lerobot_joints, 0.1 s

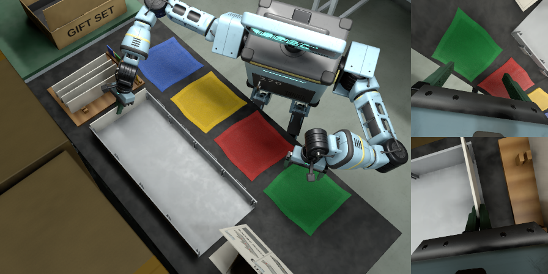R joints 61 105 -60 106 78 -43 41, 392 -637 48, 39 -20 -90, -46 -89 0, 5. L joints 108 35 -61 107 91 -115 70, 468 172 207, 0 0 -100, 0 -100 0, 110. Torso joints 422. Base. Camera 1140 69 1479, -46 -18 -87, -36 93 0
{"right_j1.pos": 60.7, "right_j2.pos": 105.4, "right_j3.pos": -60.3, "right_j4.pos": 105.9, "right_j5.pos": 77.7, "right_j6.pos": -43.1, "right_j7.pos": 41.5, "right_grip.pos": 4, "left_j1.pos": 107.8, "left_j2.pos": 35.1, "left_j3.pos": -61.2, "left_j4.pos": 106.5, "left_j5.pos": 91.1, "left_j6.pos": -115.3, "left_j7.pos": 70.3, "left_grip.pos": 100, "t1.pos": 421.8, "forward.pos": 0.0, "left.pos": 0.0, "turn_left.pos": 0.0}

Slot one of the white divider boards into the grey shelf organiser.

{"right_j1.pos": 60.3, "right_j2.pos": 103.9, "right_j3.pos": -60.3, "right_j4.pos": 104.4, "right_j5.pos": 79.2, "right_j6.pos": -44.3, "right_j7.pos": 39.9, "right_grip.pos": 0, "left_j1.pos": 108.0, "left_j2.pos": 34.7, "left_j3.pos": -61.3, "left_j4.pos": 106.2, "left_j5.pos": 91.1, "left_j6.pos": -115.4, "left_j7.pos": 70.3, "left_grip.pos": 100, "t1.pos": 421.3, "forward.pos": 0.0, "left.pos": 0.1, "turn_left.pos": 0.0}
